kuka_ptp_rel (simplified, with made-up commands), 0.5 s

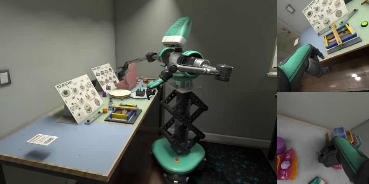R joints 78 84 -96 47 84 -38 38, 397 -814 18, 1 1 -100, 44 -90 0, 4, tips 15 32 124, 16 59 125, 6 44 74, -10 40 65, -21 39 59. L joints 114 102 -99 115 95 -60 -8, 446 415 174, 0 -2 -100, -94 34 0, 19, tips 15 -23 124, 15 -71 126, 6 -43 74, -10 -40 66, -21 -39 59. Torso joints 242. Base. Camera 856 1442 546, -28 -91 -29, -96 29 0

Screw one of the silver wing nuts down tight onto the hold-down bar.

R: PTP_REL {A1 2.96, A2 3.11, A3 1.94, A4 4.58, A5 -4.35, A6 -3.82, A7 1.46}
R: GRIP(0.0)
R: SET_thumb({thumb_x -0.3, thumb_y -2.6, thumb_z 1.0})
R: SET_index({index_x -0.7, index_y 2.7, index_z 1.1})
R: SET_middle({middle_x 0.1, middle_y 0.3, middle_z -3.5})
R: SET_ring({ring_x 0.1, ring_y -0.2, ring_z -3.7})
R: SET_little({little_x 0.3, little_y 0.1, little_z -3.0})
L: PTP_REL {A1 0.01, A2 0.09, A3 0.00, A4 0.02, A5 0.04, A6 0.00, A7 -0.08}
L: GRIP(19.3)
